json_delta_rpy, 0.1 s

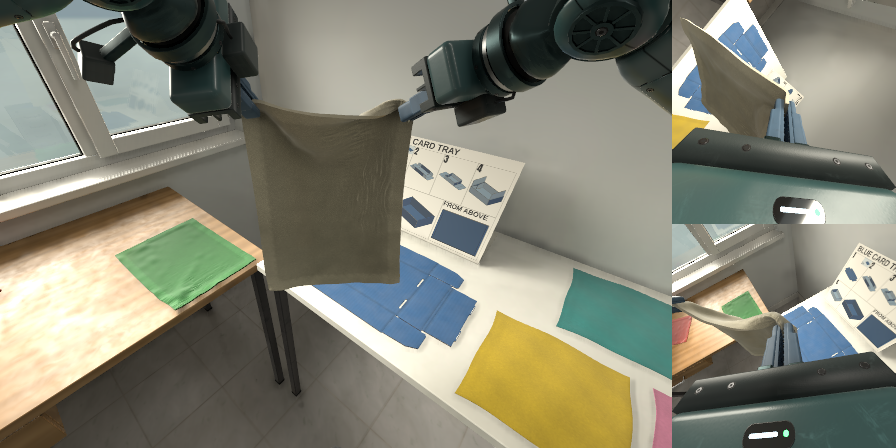R 512 -99 1264, 74 40 -54, 48 -88 0, 3. L 511 112 1271, 75 -13 -65, 66 7 75, 3. Base. Head 0 35. Camera 117 1 1364, 81 0 -58, 0 -100 0

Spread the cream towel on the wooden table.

{"right": {"grip": 0.00}, "left": {"grip": 0.04}, "base": {"forward": -0.3, "left": 6.7, "turn_left": 0.7}}
